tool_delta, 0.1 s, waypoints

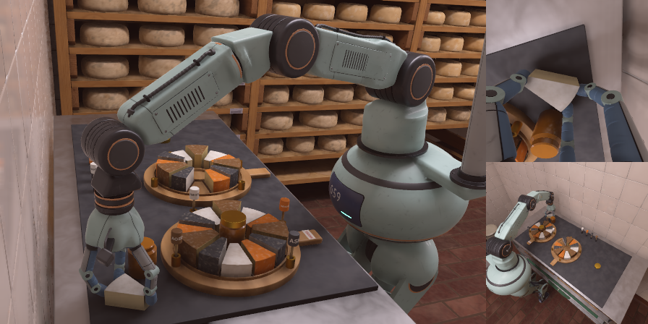R -173 522 662, 0 100 0, -91 0 43, 59, tips 0 -68 146, 18 12 147, -18 12 147. Base. Camera 1359, 3 39 92, 100 -8 0

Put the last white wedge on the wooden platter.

R500500491499499499485t500507503i499491498m502492498 B500500500
